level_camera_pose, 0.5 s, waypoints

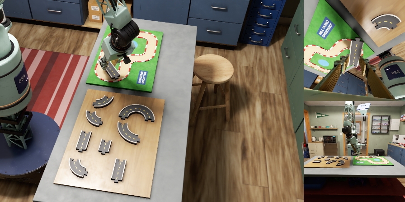R -144 1149 1273, -25 87 42, -86 0 -51, 43. Camera 1262, 4 74 67, 100 -5 0
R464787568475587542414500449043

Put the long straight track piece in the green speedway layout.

R455791598503587549400500506035
